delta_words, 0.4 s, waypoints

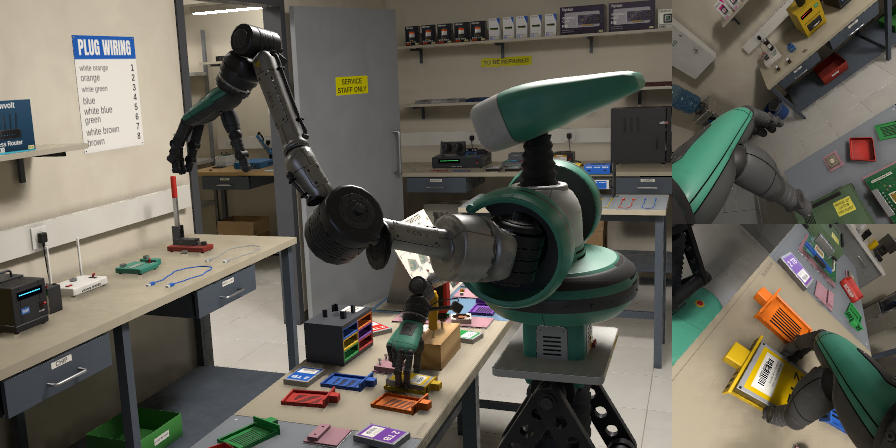R 141 739 1933, -5 100 4, -46 1 -89, 64, tips 15 8 125, 24 86 126, 6 86 125, -10 43 56, -22 42 51. L -212 138 1392, 0 100 0, 91 0 -41, 96, tips 15 12 123, 21 -106 124, 4 -106 125, -13 -107 122, -28 -104 102. Base. Camera 763, -1 18 98, 100 6 0

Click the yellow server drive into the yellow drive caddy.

R left 3 down 1 tipnear 1 tipright 2 close 15t503539492i499480498m500479495r500500500l501499501 L left 1 B500500500
